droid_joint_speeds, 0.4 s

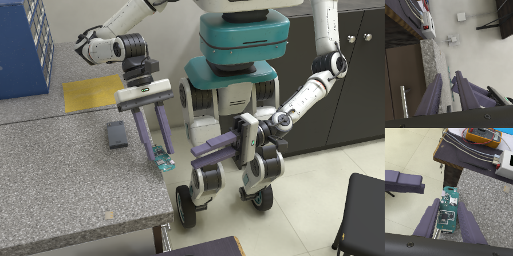R joints -14 52 16 129 -126 77 10, 438 -366 49, 56 12 -82, 22 -98 0, 38. L joints 36 -2 -70 63 -27 18 -31, 465 -282 35, 26 -97 0, 0 0 100, 30. Torso joints 341. Camera 1064 -457 581, -78 21 -59, 27 96 -1

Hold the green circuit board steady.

[0.10, 0.01, -0.14, 0.03, -0.01, 0.00, 0.03, 0.73, 0.06, -0.29, 0.06, -0.39, 0.00, 0.09, -0.08, 0.77, 0.000]
